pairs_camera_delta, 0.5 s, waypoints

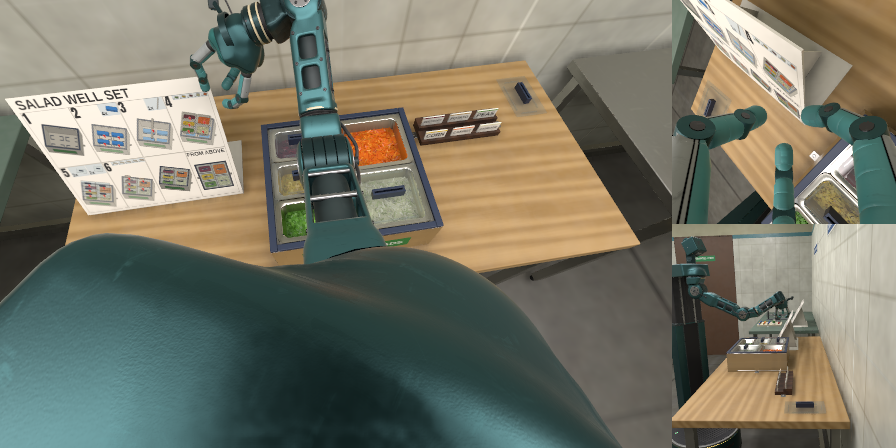R -242 -280 604, -58 37 72, 80 9 60, 38, tips 0 -27 152, 23 14 152, -24 14 152. Base. Camera 716, 0 -41 -91

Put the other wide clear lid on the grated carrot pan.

position x=-178 y=+81 z=-18 rotation rx=+1.7 ry=+12.2 rz=-7.1 grip=-1 thumb thumb_x=+0 thumb_y=+0 thumb_z=+0 index index_x=+0 index_y=+0 index_z=+0 middle middle_x=+0 middle_y=+0 middle_z=+0 | base forward=+0 left=+0 turn_left=+0.0
